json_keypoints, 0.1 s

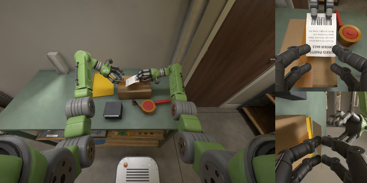R 631 -7 1065, -4 96 -26, -1 26 97, 0, tips 19 -5 146, 18 7 146, -18 6 146, -18 -6 146. L 625 118 1074, 2 -77 -64, -100 -4 1, 35, tips 18 25 147, 18 -26 147, -18 -25 146, -18 25 146. Base. Head 0 52. Camera 111 0 1578, 61 0 -79, 0 -100 0
{"right": {"points": [635.4, -122.3, 1095.8, 630.8, -9.1, 1055.0, 630.7, -3.9, 1074.3], "thumb": [19.1, -4.9, 146.1], "index": [18.4, 6.7, 146.5], "middle": [-18.4, 5.5, 146.0], "ring": [-18.4, -6.1, 145.7]}, "left": {"points": [622.2, 210.1, 1150.7, 597.6, 117.2, 1073.7, 652.6, 119.3, 1073.4], "thumb": [18.4, 25.5, 146.6], "index": [18.4, -25.6, 146.8], "middle": [-18.4, -25.1, 146.3], "ring": [-18.4, 25.3, 146.3]}, "base": [0.0, 0.0, 0.000], "head": [-0.001, 0.908]}

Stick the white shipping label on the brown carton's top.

{"right": {"points": [637.1, -123.3, 1081.5, 632.7, -12.3, 1035.1, 632.5, -6.1, 1054.4], "thumb": [19.4, 4.0, 141.5], "index": [17.4, -5.5, 141.2], "middle": [-19.4, -6.2, 140.3], "ring": [-19.4, 5.0, 140.1]}, "left": {"points": [623.9, 194.1, 1139.4, 599.2, 101.2, 1062.4, 654.6, 103.3, 1062.1], "thumb": [18.4, 26.2, 147.0], "index": [18.4, -25.1, 146.6], "middle": [-18.4, -26.1, 146.6], "ring": [-18.4, 26.3, 146.7]}, "head": [-0.004, 0.907]}
